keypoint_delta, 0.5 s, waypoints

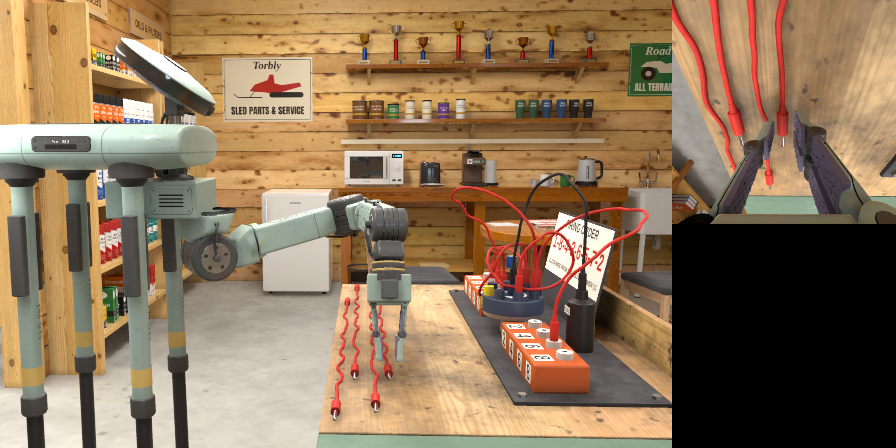R 100 391 1190, -1 96 -27, 100 0 -4, 24. Base. Camera 432, 0 12 99, 100 0 0

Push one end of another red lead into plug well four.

R500518500500499500500499500 B500500500
